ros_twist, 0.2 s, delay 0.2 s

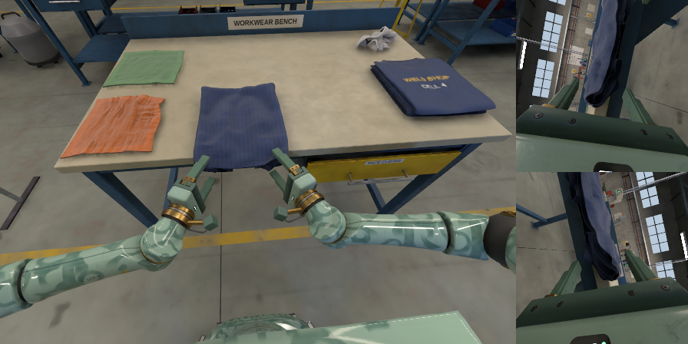R 517 -89 820, 90 44 -3, 4 -1 100, 80. L 512 92 819, 90 -43 -4, -4 1 -100, 80. Base. Head -6 54. Camera 183 -7 1261, 58 -6 -81, -10 -100 0

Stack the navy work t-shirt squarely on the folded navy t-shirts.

right_twist: {linear: {x: 0.025, y: 0.008, z: -0.001}, angular: {x: 0.00, y: 0.00, z: 0.00}}
right_gripper: {position: 0.080}
left_twist: {linear: {x: 0.023, y: -0.007, z: -0.001}, angular: {x: 0.00, y: 0.00, z: 0.00}}
left_gripper: {position: 0.080}
cmd_vel: {linear: {x: 0.000, y: 0.000}, angular: {z: 0.00}}
head: {pan: 0.00, tilt: 0.00}
